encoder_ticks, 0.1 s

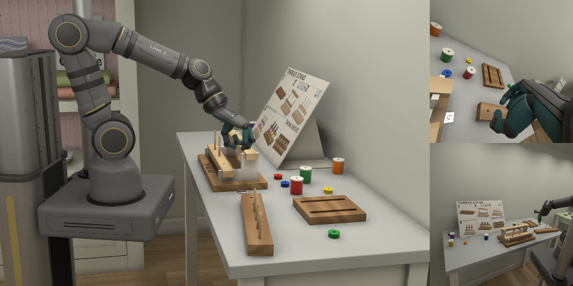R joints -21 -26 -2 142 -42 42 72, 369 32 131, 5 0 -100, 90 -44 4, 6, tips 14 26 90, 15 53 92, 5 36 62. Torso joints 495. Base. Camera 455 -1139 465, -12 96 -26, 99 12 0
1814,1748,2025,3660,1570,2523,2862,6,14,26,90,15,53,92,5,36,62,495,0,0,2048

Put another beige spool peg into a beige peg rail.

1896,1827,1946,3609,1541,2495,2848,6,14,26,90,15,52,92,5,36,61,495,0,0,2048
